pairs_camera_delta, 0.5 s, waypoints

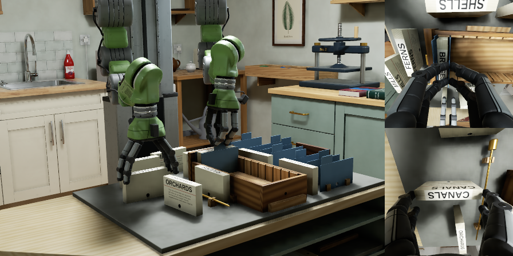R -114 117 1323, 3 98 19, 83 -13 54, 126, tips 18 -72 146, 18 72 147, -18 72 147, -18 -72 147. L 78 37 1450, -8 99 11, 58 14 -80, 0, tips 18 7 146, 18 -6 146, -18 -6 147, -18 7 146. Base. Camera 446, -3 -98 -19

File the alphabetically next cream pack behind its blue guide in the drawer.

R: position x=+0 y=+3 z=+1 rotation rx=-0.1 ry=+0.0 rz=+0.0 grip=-19 thumb thumb_x=+0 thumb_y=+9 thumb_z=+2 index index_x=+0 index_y=-17 index_z=+3 middle middle_x=+0 middle_y=-15 middle_z=+2 ring ring_x=+0 ring_y=+15 ring_z=+2 | L: position x=+0 y=+2 z=+0 rotation rx=-0.1 ry=+0.0 rz=+0.0 grip=+6 thumb thumb_x=+0 thumb_y=+5 thumb_z=+0 index index_x=+0 index_y=-6 index_z=+0 middle middle_x=+0 middle_y=-6 middle_z=+0 ring ring_x=+0 ring_y=+6 ring_z=+0 | base forward=+0 left=+0 turn_left=+0.0
